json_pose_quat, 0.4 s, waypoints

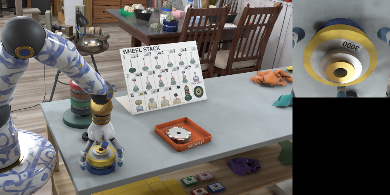R 381 60 34, -1 0 -100, -96 29 1, 123, tips 0 -70 147, 60 34 146, -60 35 146. Base. Camera 477 -881 732, 4 90 -44, 100 -2 6
{"arm": {"position": [0.381, 0.060, 0.034], "rotation": [0.004, 0.596, -0.803, -0.005], "gripper": 0.123, "thumb": [0.000, -0.070, 0.147], "index": [0.060, 0.034, 0.146], "middle": [-0.060, 0.035, 0.146]}, "base": [0.000, 0.000, 0.000]}

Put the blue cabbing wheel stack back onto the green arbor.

{"arm": {"position": [0.382, 0.061, 0.015], "rotation": [0.002, 0.596, -0.803, -0.004], "gripper": 0.097, "thumb": [0.000, -0.057, 0.147], "index": [0.049, 0.028, 0.146], "middle": [-0.049, 0.028, 0.146]}}
